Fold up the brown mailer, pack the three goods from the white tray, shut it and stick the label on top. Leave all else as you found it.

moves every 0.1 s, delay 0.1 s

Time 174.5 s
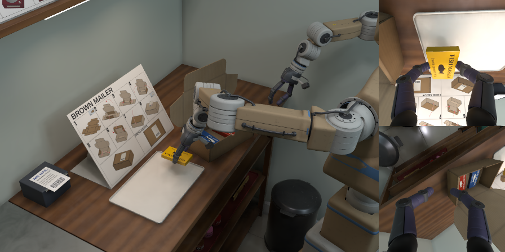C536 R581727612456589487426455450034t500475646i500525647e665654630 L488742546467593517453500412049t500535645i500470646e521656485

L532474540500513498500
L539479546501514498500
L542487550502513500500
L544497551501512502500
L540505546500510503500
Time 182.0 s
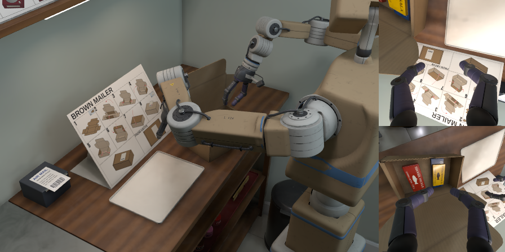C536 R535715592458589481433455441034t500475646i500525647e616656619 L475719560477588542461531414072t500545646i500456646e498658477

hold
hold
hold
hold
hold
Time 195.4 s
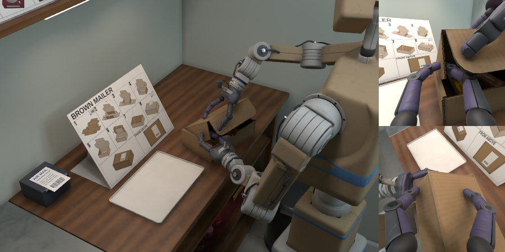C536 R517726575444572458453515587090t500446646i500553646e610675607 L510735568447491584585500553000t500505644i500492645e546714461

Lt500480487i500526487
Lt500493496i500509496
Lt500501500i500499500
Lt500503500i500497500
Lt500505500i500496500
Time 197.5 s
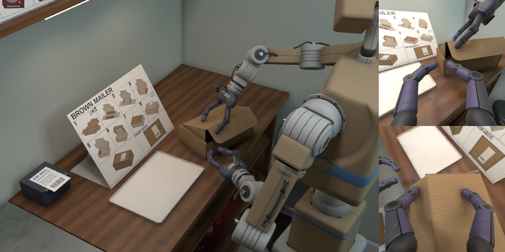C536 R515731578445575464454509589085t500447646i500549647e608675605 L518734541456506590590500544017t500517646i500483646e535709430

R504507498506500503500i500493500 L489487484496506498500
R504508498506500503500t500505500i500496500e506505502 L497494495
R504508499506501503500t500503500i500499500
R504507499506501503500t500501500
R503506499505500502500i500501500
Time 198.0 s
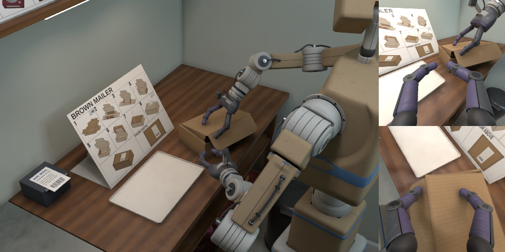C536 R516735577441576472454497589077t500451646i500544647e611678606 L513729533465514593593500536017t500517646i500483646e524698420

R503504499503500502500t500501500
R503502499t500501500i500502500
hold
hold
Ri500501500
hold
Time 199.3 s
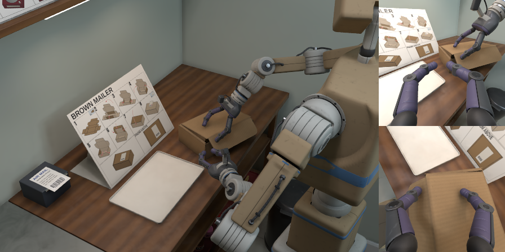C536 R516737577439575476455491589081t500450646i500547647e613680606 L513730534465514593593500536017t500517646i500483646e524699420

R504482497498502505500t500498500i500504500
R506482494497504510500i500504500
R508482492496505512500
R507481493495505510500
R501479499491503505500
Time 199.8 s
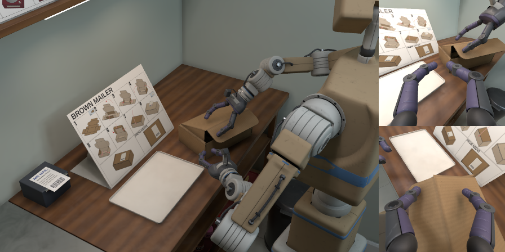C536 R518728574428565477461490592087t500448646i500551647e620683609 L513729534465514593593500535017t500517646i500483646e524699420

R496478506486501499500
R494478510484501496500
R493476510483501496500
R494477509484500496500
R495478509485500496500
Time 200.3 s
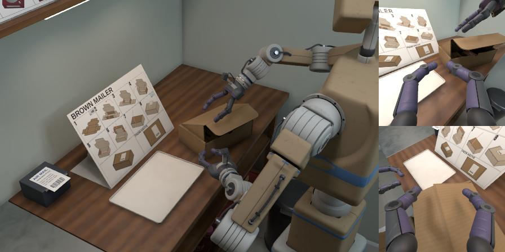C536 R515717578429559462465516592087t500448646i500551647e620680611 L512730534465514593593500536017t500517646i500483646e524699420

R497485506490500497500
hold
hold
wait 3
R502499500
R502499501
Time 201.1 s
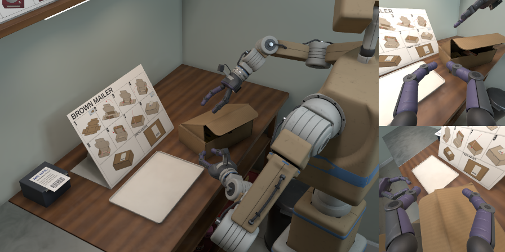C536 R514712580431557455465528589087t500448646i500551647e617676611 L513730534465514593593500536017t500517646i500483646e524699420

hold
hold
hold
R504503497504500501500 L497498509497506501500t500496500i500504500
R506507494507500502500 L493498519493512501500
R505509493508500503500 L490498522492513501500t500496500i500504500
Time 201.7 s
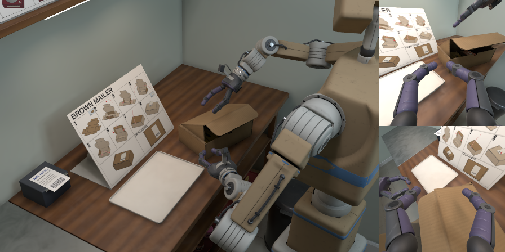C536 R515713580431558457465526590087t500448646i500551647e617677611 L512729535468515594595501532016t500516646i500484646e522697420

R505508494508500503500 L490498522492514501500t500496500i500504500
R507508494508499503500 L490498522492514501500t500496500i500504500
R507508493508499503500 L490497521492514501500t500496500i500504500
R506509493508500502500 L490497522491514501500t500496500i500505500
R506508493508500503500 L491498522491514501500t500496500i500505500
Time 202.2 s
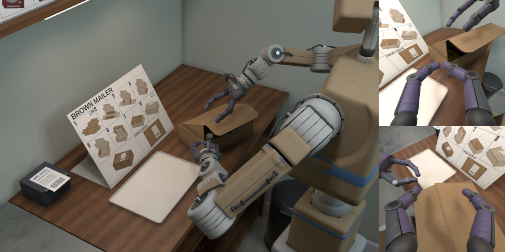C536 R517718576428560465463510593087t500448646i500551647e621681611 L506730548491528596600506507003t500509646i500490646e509689428

R506508493508500503500 L491500524491514503500t500496500i500505500
R506507495507500502500 L491503526490514504500t500497499i500506498
R505504497504499501500 L491504527490513504500t500494497i500510495e486483545
L491504527490513504500t500496498i500506497
R501499500 L491504527490513505500
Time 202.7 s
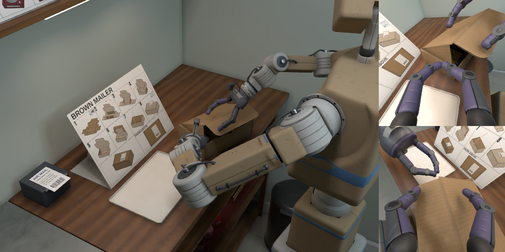C536 R519723574426561472463497593087t500448646i500551647e624685610 L501732561514544589598510480000t500506646i500494647e501681447

L493503526490513505500
L497501515494508503500t500497499i500505498
hold
hold
R501498498
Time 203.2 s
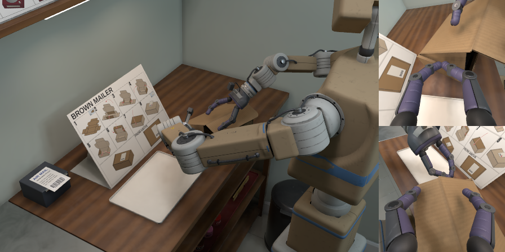C536 R519723574426561472462497593087t500448646i500551647e624685610 L498734572526555579592511462000t500506646i500494647e499674466

hold
L500499500
R502499500501500501500 L501502501499500501500t500498498i500504498
R503500500502501501500 L503507504498501501500
R503501501504501501500 L504509505498502501500
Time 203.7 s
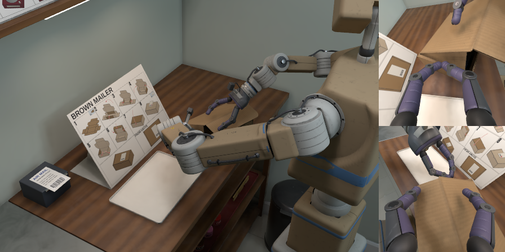C536 R519723574426561473462496593087t500448646i500551647e624685610 L498735572525556579592512462000t500507646i500494647e499674467

R502502500506500501500 L503510503
R501503499506500501500 L502508501500500500500t500497499
R501503499506500500500 L502505500
R500503500507501500500 Lt500488494i500518490
R499504502508501501500 L501505500t500479488i500532479
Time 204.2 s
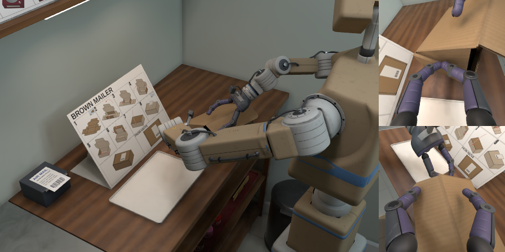C536 R520725574425562479463486592087t500448646i500551647e625686609 L498739573527557578591511461000t500506645i500493646e502675471

R498504503509501500500 Lt500475483i500537471
R497503504508502499500 Lt500477484i500536472
R495502505506502498500 Lt500483489i500529480
R494501506504501497500t500503500 Lt500489493i500521487
R494500508502501496500 L500503498t500496497i500512493
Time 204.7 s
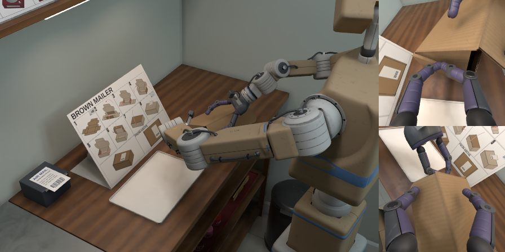C536 R518727576425565489465474590090t500445646i500551647e622686608 L499739574527557578591511460000t500504643i500494645e502675472

R493500509499502495500t500505500 Lt500508502i500496502
R492500510496501495500t500507501 Lt500509503
R492499510495501494500t500508501 Lt500509503i500496503
R493499510494501494500t500509501 Li500498501
R494502509493501494500t500510501 Lt500507503i500501500
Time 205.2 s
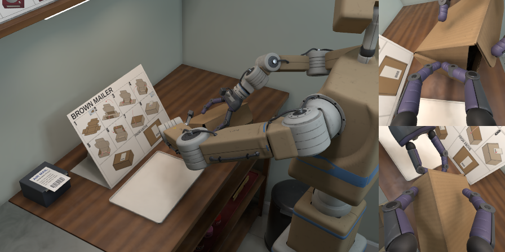C536 R514728580432572488463481591092t500443645i500551647e615681607 L498739574526557578591512461000t500507642i500491647e502675472

R494504509493501495500t500510501 Lt500506503
R494504509494501496500t500511501 Lt500505501i500507496
R496502507495501498500 Lt500494496i500523486
Rt500510501 Lt500484490i500535475
Lt500482489i500534474
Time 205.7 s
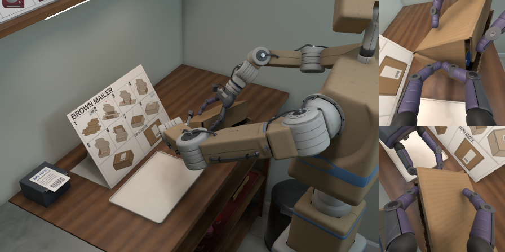C536 R511731584438576479463496593088t500447646i500551647e609677605 L498739574526557578591512461000t500507642i500495645e502675472

Rt500509500 Lt500485491i500529478
Li500530478
R501501501 L502503497t500483491i500533476
R502505499501500501500t500507500 L502504498
R503509498t500506500 Lt500482491
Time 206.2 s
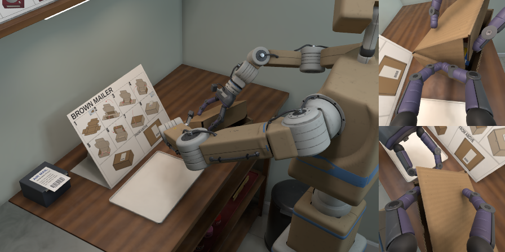C536 R511731584438575478463496593085t500450646i500551647e609678604 L498740574526557578591512461000t500506640i500497644e502676472

R503510499t500504500
R502509500 L502504499i500534475
R502510500t500503500e499500499 L502504499
R502510500501501499500e500501498 Lt500482491i500535475
R503510500501501499500t500503501e501504498
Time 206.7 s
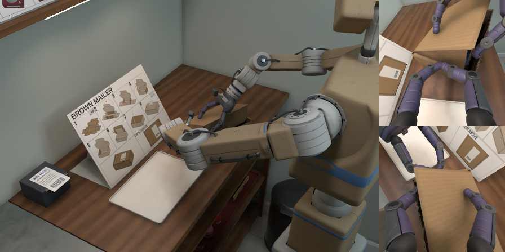C536 R512735583437575479462494592089t500449646i500555646e610680604 L499740574526557578591512461000t500505641i500496644e502676472

R503509499500501500500i500496502e501504498
R503507500499501499500i500495502e500502498 Lt500482490
Rt500505500i500494502
Rt500504500i500495501
Rt500507500i500489501
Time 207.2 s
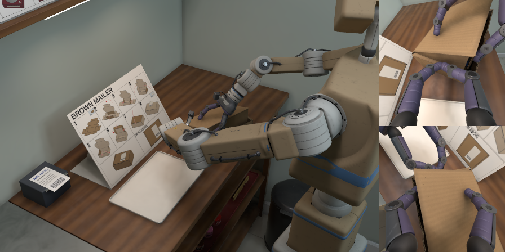C536 R512736582436575482462489592092t500447646i500556646e611681604 L499739574526557578591511461000t500505641i500496645e502675472

R502503500494500497500t500506500i500491501
R503502497488498494500t500501500i500496501
R504501495482498492500t500495500i500502501
R503501495480499491500t500493500i500503501
R502501497482500492500t500494500
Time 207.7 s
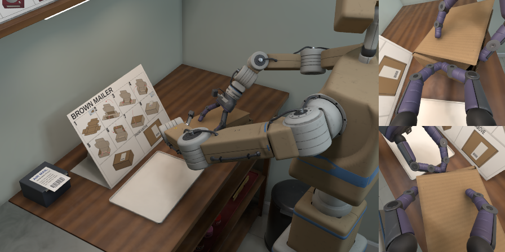C536 R513736581442575469460507592099t500443646i500558646e609678603 L499739574526557578591511461000t500505641i500496645e502675472

R501501498484501493500t500497500i500502501
R502497505492502496500 Li500535474
R505491516504502501500
R507490521511501505500
R507495516513500506500
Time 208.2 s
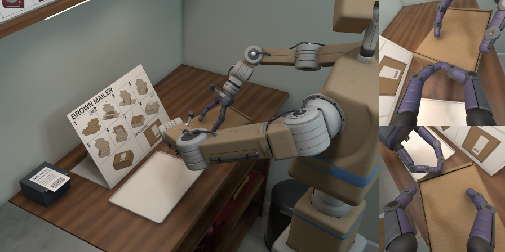C536 R513734586444575464463516591105t500439646i500560647e604674602 L499739574527557578591511461000t500505641i500496645e502675472

R506501512514500506500
R505503511514500506500
R505506508513500505500i500499500
R506510505511500504500
R505508503508501503500
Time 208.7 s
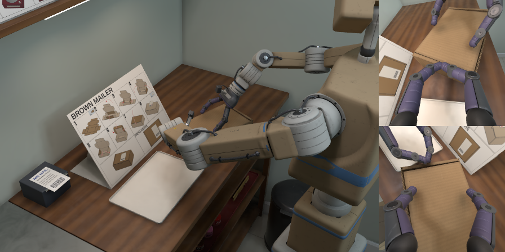C536 R515736592436575483462489592105t500439646i500560647e614679607 L499739574527557578591511461000t500505641i500496645e502675472

R503505500
R502497500501500501500t500501500
R502486500t500502500
R501481499t500501500
R501488499
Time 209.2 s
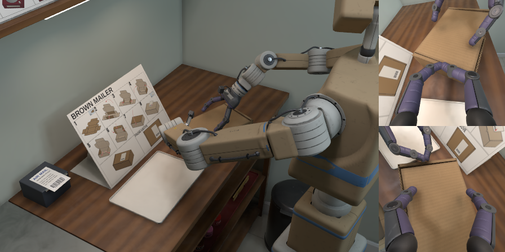C536 R516733593434574487463484592103t500440646i500560647e617680609 L499739574527557578591511461000t500505641i500496645e502675472

hold
hold
hold
R507475503495505505500t500511500i500489500e514498510 L501497498t500484492i500532478
R513451506489511511500e528498518 L500488496t500495498i500516490
R517443506486512513500t500510500i500489500 L499476491t500508503i500494500
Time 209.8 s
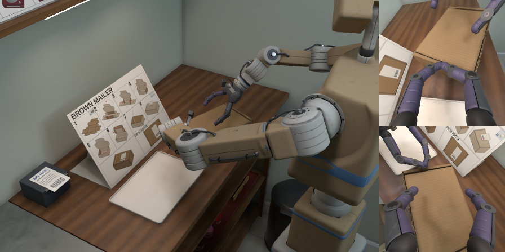C536 R517725594430570487469487594093t500445646i500555647e620680611 L498739573526558577591511461000t500506642i500496645e502675471

R517446504487511512500t500505500i500489500 L497468483t500513504i500486502
R511466502492507508500t500504500i500489500 L496468475
R503488499t500504500i500489500 L495475473
Rt500507500i500488500 L496485484e494490487
Rt500508500i500488500 L500494495
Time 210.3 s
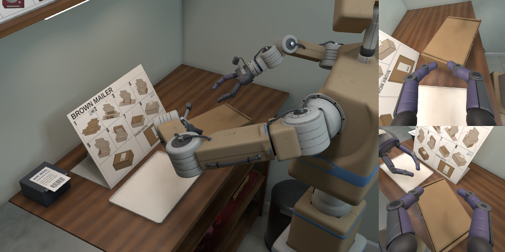C536 R522707596419558487483498599067t500455646i500539647e631680616 L496725563525558578592512461019t500518646i500483647e496669458

Rt500509500i500488500
Rt500512500i500487500 L502499499
Rt500512500i500494500
Rt500512500i500494500
Rt500506500i500497499
